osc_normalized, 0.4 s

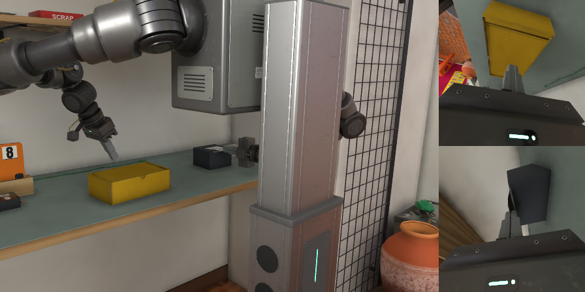R 451 -335 83, 99 14 -4, -4 0 -100, 0. L 457 154 133, 2 -47 -88, 100 5 0, 0. Base. Camera -597 725 415, 70 -68 -21, -69 -72 2

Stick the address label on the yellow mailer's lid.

[-0.037, 0.179, 0.179, 0.001, 0.017, 0.218, 0.96, 0.000, 0.000, 0.000, 0.000, 0.000, 0.000, 1.00, 0.000, 0.000, 0.000]
